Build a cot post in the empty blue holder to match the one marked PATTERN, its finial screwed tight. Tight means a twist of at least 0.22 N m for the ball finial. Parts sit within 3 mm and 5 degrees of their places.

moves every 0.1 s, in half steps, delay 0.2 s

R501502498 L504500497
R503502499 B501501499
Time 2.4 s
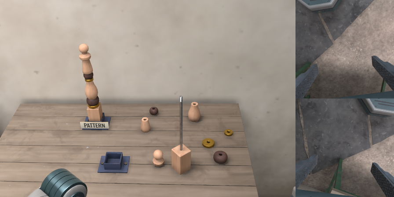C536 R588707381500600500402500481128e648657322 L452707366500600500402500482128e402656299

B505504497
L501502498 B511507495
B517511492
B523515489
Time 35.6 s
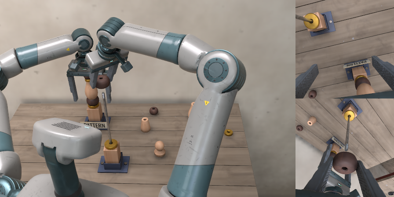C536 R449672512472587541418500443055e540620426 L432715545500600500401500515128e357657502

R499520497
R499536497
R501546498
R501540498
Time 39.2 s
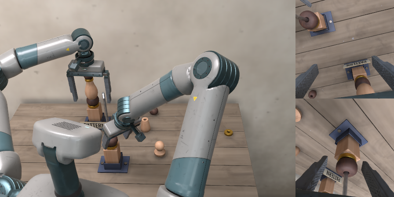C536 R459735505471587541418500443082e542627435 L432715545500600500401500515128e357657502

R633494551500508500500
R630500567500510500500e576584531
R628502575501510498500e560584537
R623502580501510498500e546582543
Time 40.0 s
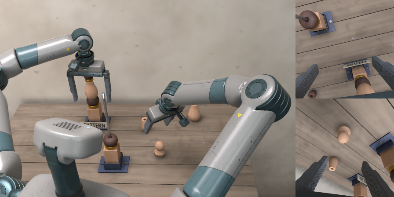C536 R499733525475587543413499450082e571644428 L432715545500600500401500515128e357657502

R614512593501510498500e500584576
R613512595503510499500e491584580
R613512595503508499500e484586586
R611514596503508499500e474588592
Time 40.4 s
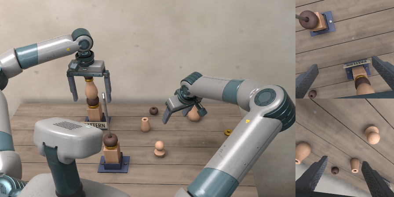C536 R517735541477587543411499454082e576654432 L432715545500600500401500515128e357657502

R610518598501508498500e463590600
R600528595501510498500e451592607
R586538592e439596613
R562546576503508499500
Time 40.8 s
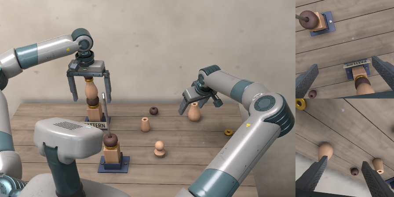C536 R536738559479587544409499458082e576664439 L432715545500600500401500515128e357657502

R536548558
R516538535
R504524518
hold
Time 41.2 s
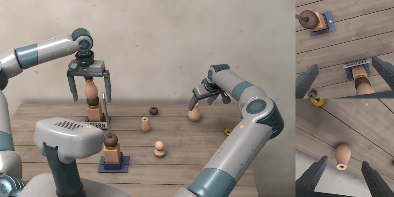C536 R542745568480587545408499460082e573673446 L432715545500600500401500515128e356657502

R501504498501502498500
hold
hold
R496520507
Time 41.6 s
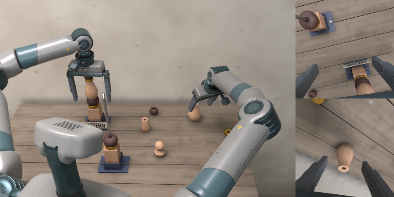C536 R542746569480587546408500461082e573673447 L432715545500600500401500515128e356657502

R489544517
R478572529500498500500
R471586535e415596598
R470586532500498500500e411598596
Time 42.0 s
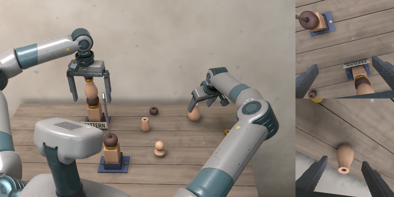C536 R541751572480587545408500461082e571677451 L432715545500600500401500515128e357657502

R470578525498496499500e406590589
R471560517e413588579
R472548506
R473532495
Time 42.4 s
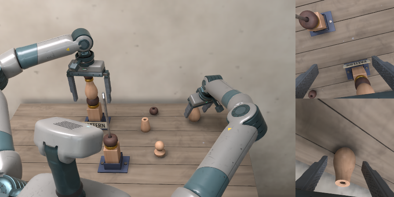C536 R538763578480587545408499461082e565685458 L432715545500600500401500515128e357657502

hold
R477512484
R475512483498494499460
R473512482498494499460
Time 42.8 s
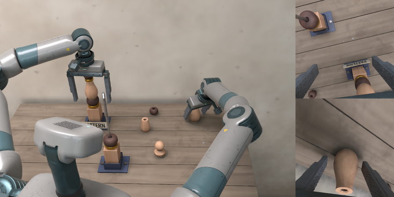C536 R538765580480587546408500461082e564687459 L432715545500600500401500515128e357657502

R473512482498494499460
R472510479498494499490
R472508479498492499490
R472492479497492501490
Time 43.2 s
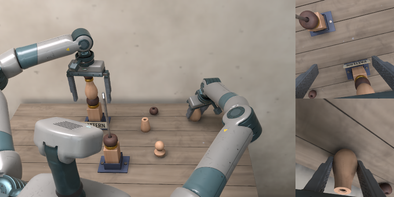C536 R538766580481587546408500462055e564687459 L432715545500600500401500515128e357657502

R471470477
R463436470498496499500
R454410459e451472527
R440390450e451452518 L503498495
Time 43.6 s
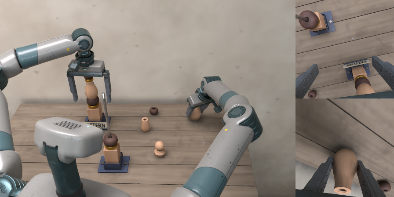C536 R537761580480587546408500461055e564685458 L432715545500600500401500515128e356657502

R428386439498496499500e453444514
R416390431e453444512
R409396423e454446511
R406400419e452448512
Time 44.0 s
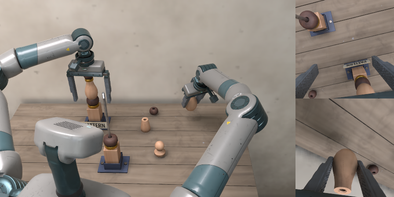C536 R528740572481586547408500462055e565669452 L432715545500600500401500515128e356657502

R406402419e447450512
R410400421498496499500e445452512
R414398426e442454513
R415394428e439456514
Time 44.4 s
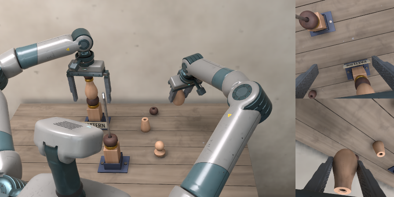C536 R514726562480587546408500460055e563654445 L432715545500600500401500515128e357657502

R415396428e436458515
R413398427e432458515
R413398427500498500500e429458516
R413400427e427460517
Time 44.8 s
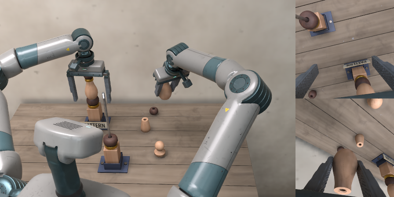C536 R500709551480587546408500460055e559642438 L432715545500600500401500515128e357657502

R412400427e426462519
R411402424e423466520
R408404425e420468520
R406408424e417470523
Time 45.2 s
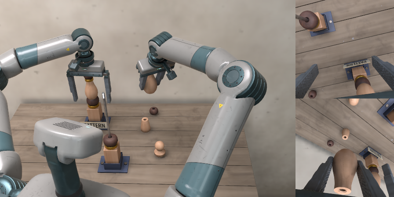C536 R486693540480587546409500459055e552630431 L432715545500600500401500515128e357657502

R403412422499498502500e414470524
R399418420e410472524
R395426418e408474523
R397438419e407478525
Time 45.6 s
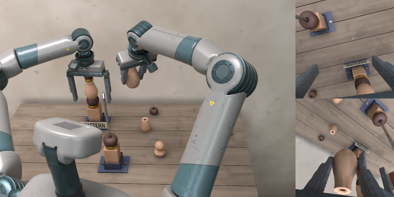C536 R470679528479587545409500458055e544621425 L432715545500600500401500515128e357657502

R403452422e410482528
R419466435500498500500
R438480449
R464490469
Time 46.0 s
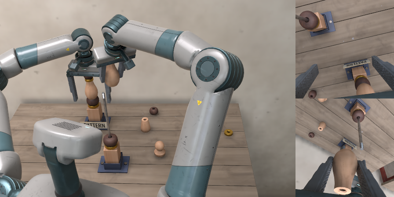C536 R453670515479587545409500458055e534614419 L432715545500600500401500515128e357657502

R484496483
hold
hold
hold
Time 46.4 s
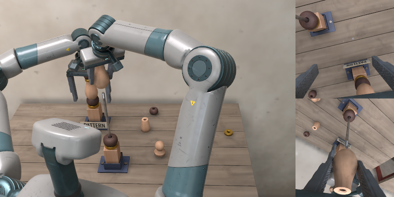C536 R449669512479587545410500457055e531613418 L432715545500600500401500515128e358657502

hold
R502520496
R502538496
R504546497
